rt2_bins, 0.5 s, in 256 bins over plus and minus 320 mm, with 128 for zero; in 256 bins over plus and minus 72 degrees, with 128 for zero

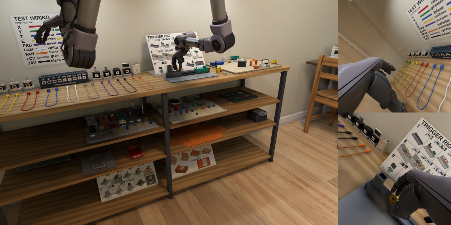R 455 -371 912, 0 0 -100, 100 -6 0, 32, tips 15 24 124, 23 70 125, 5 70 125, -11 40 66, -27 38 59. L 472 334 1141, 12 23 -97, -62 -74 -25, 96, tips 15 12 123, 26 -105 124, 5 -106 125, -16 -106 122, -40 -102 103. Base. Camera -724 543 1236, 75 -53 -39, -59 -81 -5

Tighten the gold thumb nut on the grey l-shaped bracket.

0 128 128 128 128 128 124 191 128 130 128 128 127 128 128 126 128 128 128 128 128 128 128 128 128 128 128 128 128 0 128 128 128 128 128 128 128 128 128 128 128 128 128 128 128 128 128 128
